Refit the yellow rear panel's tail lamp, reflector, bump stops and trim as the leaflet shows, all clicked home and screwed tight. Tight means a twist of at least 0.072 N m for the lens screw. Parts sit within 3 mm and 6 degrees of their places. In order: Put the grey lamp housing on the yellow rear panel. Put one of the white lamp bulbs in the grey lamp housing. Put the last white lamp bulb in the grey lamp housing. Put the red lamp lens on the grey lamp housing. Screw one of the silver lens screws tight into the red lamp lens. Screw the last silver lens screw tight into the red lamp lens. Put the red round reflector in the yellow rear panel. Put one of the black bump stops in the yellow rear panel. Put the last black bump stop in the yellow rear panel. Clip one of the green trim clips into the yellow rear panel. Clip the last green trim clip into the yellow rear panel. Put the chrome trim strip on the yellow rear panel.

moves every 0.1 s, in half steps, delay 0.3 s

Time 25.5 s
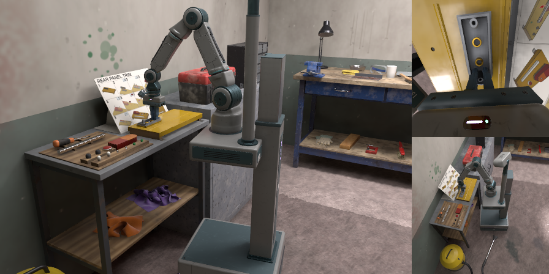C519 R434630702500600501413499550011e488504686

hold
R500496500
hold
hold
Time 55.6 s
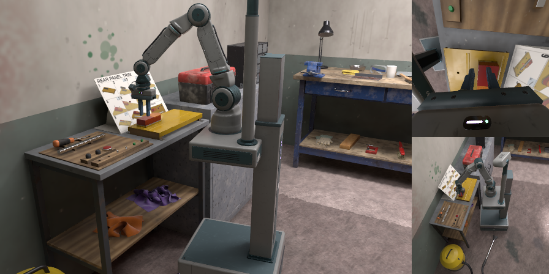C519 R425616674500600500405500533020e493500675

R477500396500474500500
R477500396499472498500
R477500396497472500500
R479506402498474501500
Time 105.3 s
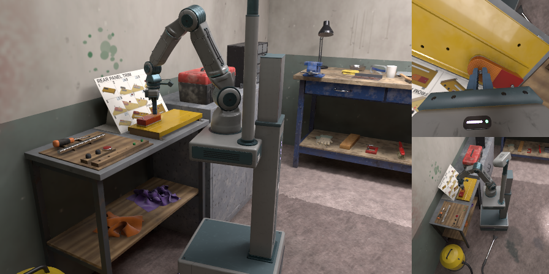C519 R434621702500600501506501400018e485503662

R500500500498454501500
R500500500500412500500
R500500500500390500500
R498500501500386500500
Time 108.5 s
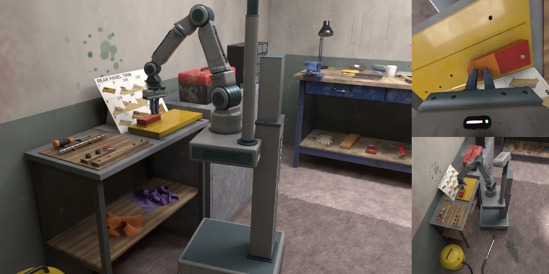C519 R434621702500600500428500431014e496501686

hold
R498500501500508500500
R498500501500546500500
R499500498500588500500
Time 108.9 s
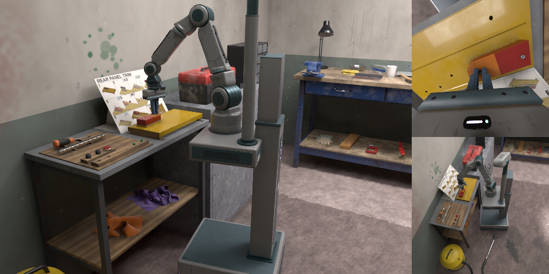C519 R434621702500600500428500431008e496501686

R499500498500610500500
R499500498500614500500
R499500498500614500500
R499500498500612500500
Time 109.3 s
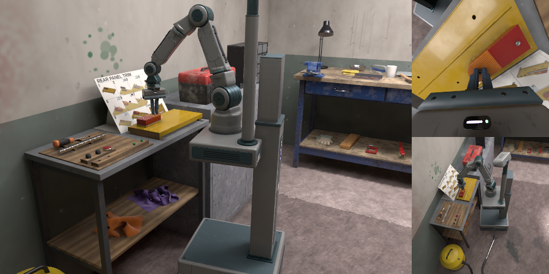C519 R434621702500600500403500477008e495501684

R499500498500612500500
R499500498500614500500
R499500498499614498500
R499500498499614498500
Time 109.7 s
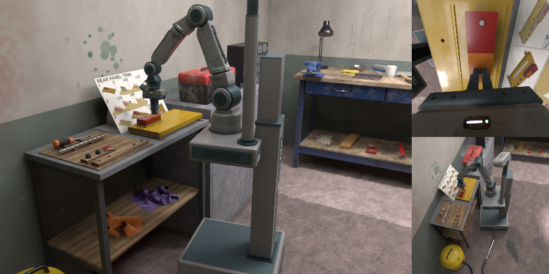C519 R434621703500600500412500548008e494501681

R499500498500614500500
R499500498500612500500
R499500498500612500500
R499500498500614500500
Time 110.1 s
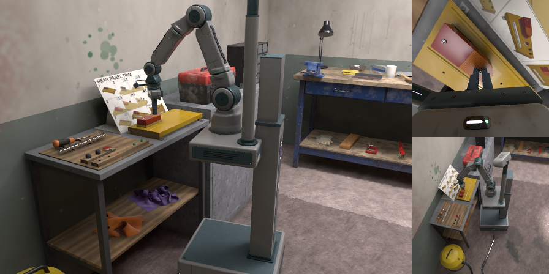C519 R434621703500600500487500599008e492501678

R499500498500614500500
R499500498500612500500
R499500498500612500500
R499500498499614498500
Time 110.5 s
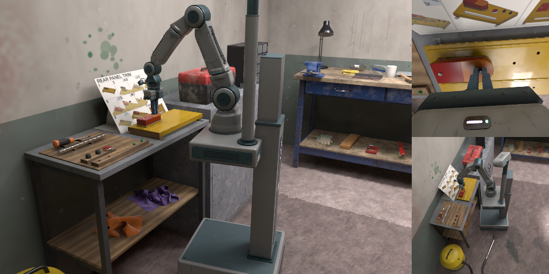C519 R434621703500600500565500576008e491501675

R498500497499614498500
R498500497500614500500
R498500497500612500500
R498500497500612500500e489504476
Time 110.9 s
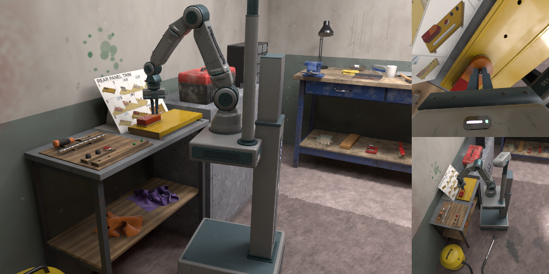C519 R434621703500600500599500514008e490501672

R498500497500614500500
R498500497500614500500
R498500497500612500500
R498500497500606500500
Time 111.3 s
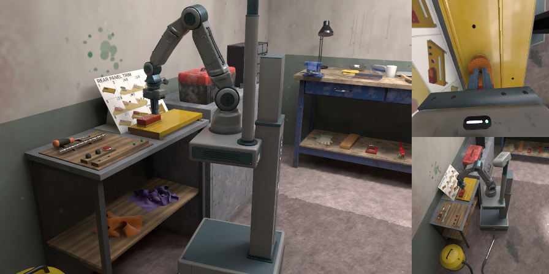C519 R434621703500600500577500437008e488501668

R498500497500568500500
hold
hold
R498500497498500501500
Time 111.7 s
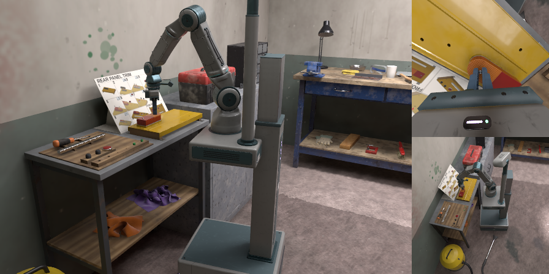C519 R434621703500600501508501400008e485502663

hold
hold
R498500497500498500510
R498500497500498500506
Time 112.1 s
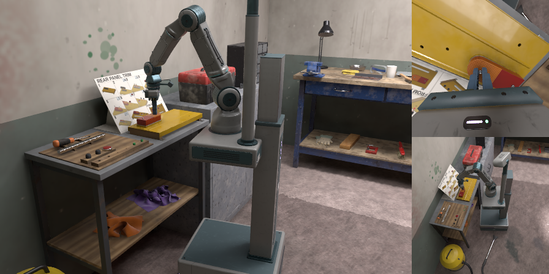C519 R434621703500600500505500400008e485503663

hold
hold
R501500502498492501500
R500500500498454501500
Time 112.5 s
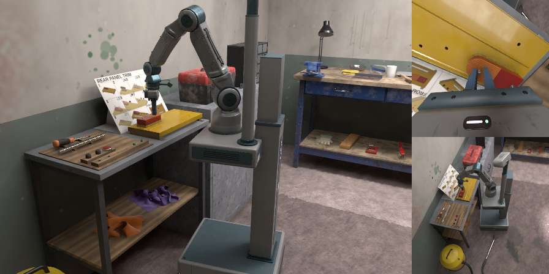C519 R434621702500600501506501400014e485503663

R500500500500412500500
R500500500500390500500
R500500500500386500500
R500500500498386501500
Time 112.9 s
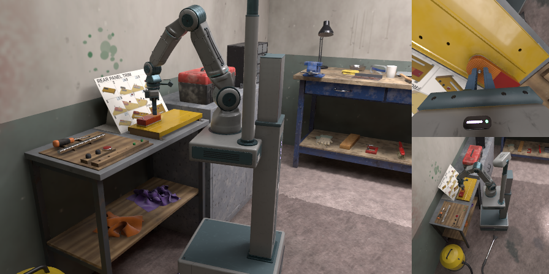C519 R434621702500600500538500407014e486502665

R500500500498386501500
R501500502500388500500
R501500502500388500500
R500500500500386500500
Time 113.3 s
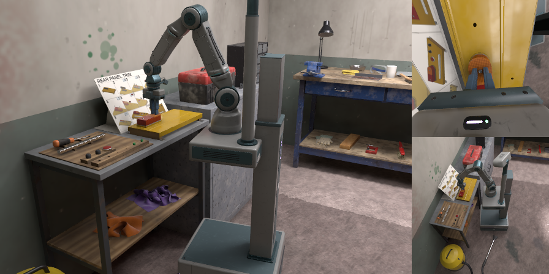C519 R434621702500600500594500466014e488501669

R500500500498386501500
R500500500498388501500
R500500500500388500500
R500500500500386500500
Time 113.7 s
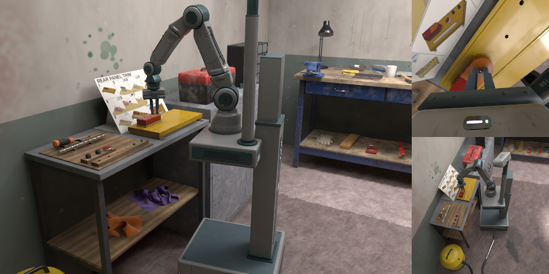C519 R434621702500600500588500547014e490501673

R500500500500386500500
R500500500500388500500
R500500500500388500500
R500500500498388501500
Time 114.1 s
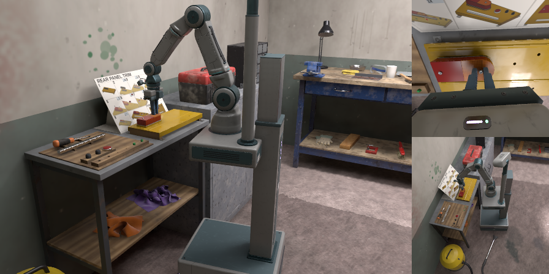C519 R434621702500600500535500594014e491501675

R501500502498386501500
R501500502500386500500
R500500500500386500500
R500500500500388500500
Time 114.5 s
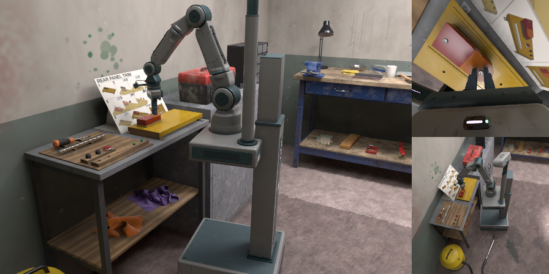C519 R434621702500600500446500584014e493501679

R500500500500388500500
R500500500500388500500
R500500500498386501500
R500500500498386501500
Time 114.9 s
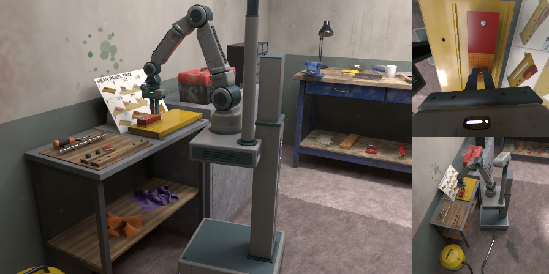C519 R434621702500600500401500516014e494501682

R500500500500394500500
R500500500500434500500
R500500500500476500500
hold
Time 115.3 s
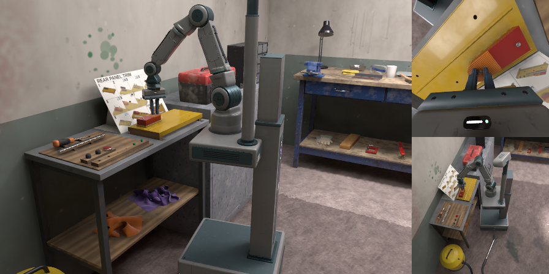C519 R434621702500600500415500447014e495501685

R500500500500500500486
hold
hold
hold
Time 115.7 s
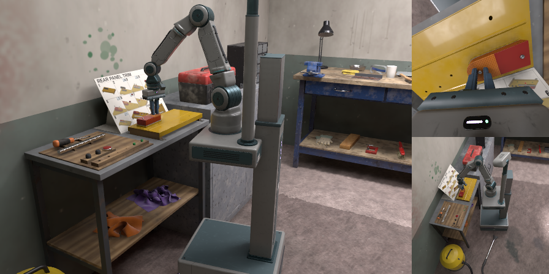C519 R434621702500600500428500431014e496501686

R498500501500508500500
R498500501500546500500
R498500501500588500500
R499500498500610500500
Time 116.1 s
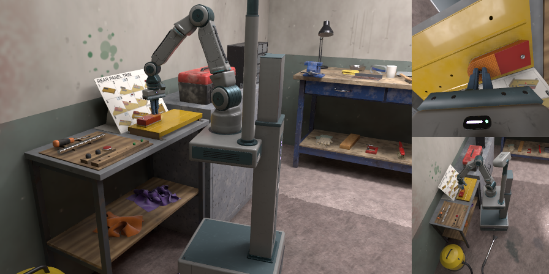C519 R434621702500600500426500432008e496501686

R499500498502614499500
R499500498502614499500
R499500498500612500500
R499500498500614500500
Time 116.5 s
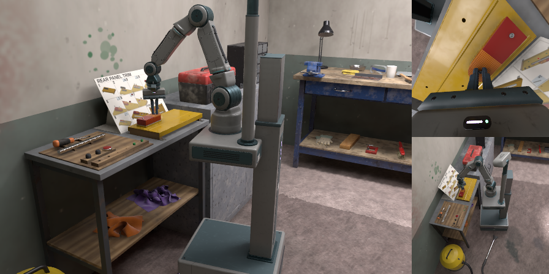C519 R434621702500600500400500498008e494501683

R499500498500614500500
R499500498500612500500
R499500498500612500500
R499500498500614500500
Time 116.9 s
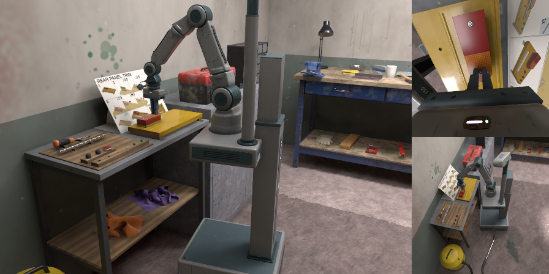C519 R434621703500600500432500573008e493501680

R499500498500614500500
R499500498500614500500
R499500498499612498500
R499500498499612498500
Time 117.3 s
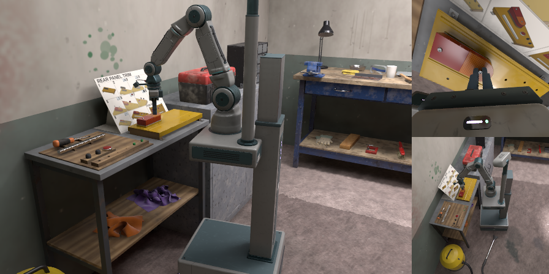C519 R434621703500600500508500600008e492501677

R499500498500614500500
R499500498500614500500
R499500498500612500500
R498500497500612500500
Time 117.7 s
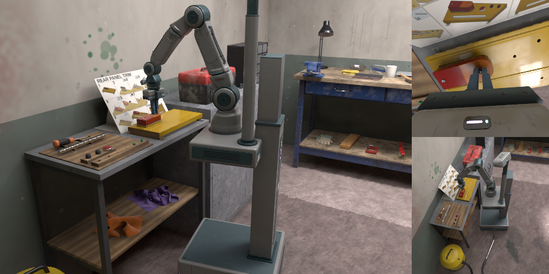C519 R434621703500600500579500561008e491501674

R498500497500614500500
R498500497500614500500e489502476
R498500497500614500500
R498500497499612498500
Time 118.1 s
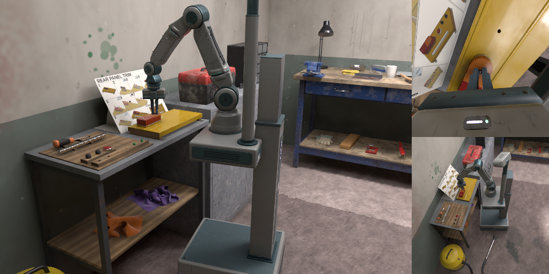C519 R434621703500600500599500483008e489501671

R498500497500612500500
R498500497500614500500
R498500497500606500500
R498500497500568500500
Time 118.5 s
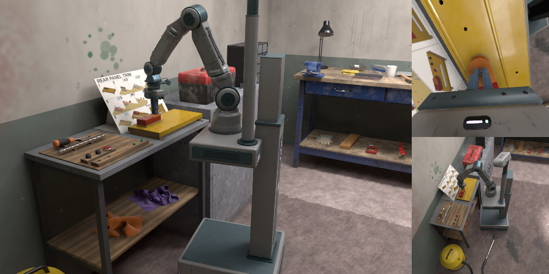C519 R434621703500600501554500416008e487502666

hold
hold
hold
R498500497498498501510
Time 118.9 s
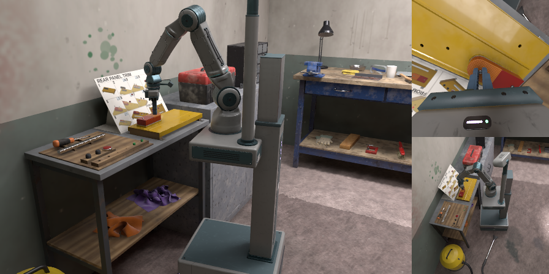C519 R434621703500600501506501400008e486502663

R498500497498498501506
hold
hold
R501500502500476500500
R500500500500432500500
